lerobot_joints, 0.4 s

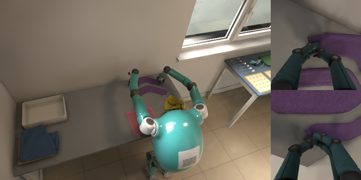R joints 94 45 -53 62 71 -82 -22, 694 -182 41, 23 9 -97, 52 83 20, 0, tips 0 -2 143, 12 2 145, -12 2 145. L joints 110 25 -77 27 -95 73 -45, 747 123 43, 26 1 -97, 32 -95 7, 0, tips 0 2 145, 12 2 146, -12 -6 147. Torso joints 403. Base. Camera -547 643 1567, 60 -26 -76, -33 -94 7
{"right_j1.pos": 93.5, "right_j2.pos": 44.7, "right_j3.pos": -53.2, "right_j4.pos": 62.0, "right_j5.pos": 71.1, "right_j6.pos": -81.6, "right_j7.pos": -22.5, "right_grip.pos": 0, "right_thumb_x.pos": 0.0, "right_thumb_y.pos": -2.5, "right_thumb_z.pos": 142.5, "right_index_x.pos": 11.5, "right_index_y.pos": 1.6, "right_index_z.pos": 145.4, "right_middle_x.pos": -11.5, "right_middle_y.pos": 1.7, "right_middle_z.pos": 145.3, "left_j1.pos": 110.0, "left_j2.pos": 25.3, "left_j3.pos": -77.4, "left_j4.pos": 26.6, "left_j5.pos": -95.2, "left_j6.pos": 72.6, "left_j7.pos": -45.1, "left_grip.pos": 0, "left_thumb_x.pos": 0.0, "left_thumb_y.pos": 1.5, "left_thumb_z.pos": 145.2, "left_index_x.pos": 11.5, "left_index_y.pos": 1.7, "left_index_z.pos": 145.7, "left_middle_x.pos": -11.5, "left_middle_y.pos": -5.8, "left_middle_z.pos": 146.9, "t1.pos": 402.7, "forward.pos": 0.0, "left.pos": 0.0, "turn_left.pos": 0.0}

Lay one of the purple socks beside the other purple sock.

{"right_j1.pos": 95.7, "right_j2.pos": 42.3, "right_j3.pos": -54.1, "right_j4.pos": 57.5, "right_j5.pos": 71.4, "right_j6.pos": -84.0, "right_j7.pos": -24.1, "right_grip.pos": 43, "right_thumb_x.pos": 0.0, "right_thumb_y.pos": -37.0, "right_thumb_z.pos": 144.8, "right_index_x.pos": 11.5, "right_index_y.pos": 35.5, "right_index_z.pos": 147.2, "right_middle_x.pos": -11.5, "right_middle_y.pos": 35.6, "right_middle_z.pos": 147.0, "left_j1.pos": 110.0, "left_j2.pos": 25.3, "left_j3.pos": -77.4, "left_j4.pos": 26.5, "left_j5.pos": -95.2, "left_j6.pos": 72.5, "left_j7.pos": -45.1, "left_grip.pos": 0, "left_thumb_x.pos": 0.0, "left_thumb_y.pos": -11.7, "left_thumb_z.pos": 138.0, "left_index_x.pos": 11.5, "left_index_y.pos": 10.3, "left_index_z.pos": 141.2, "left_middle_x.pos": -11.5, "left_middle_y.pos": 6.2, "left_middle_z.pos": 141.7, "t1.pos": 402.7, "forward.pos": 0.0, "left.pos": 0.2, "turn_left.pos": 0.0}
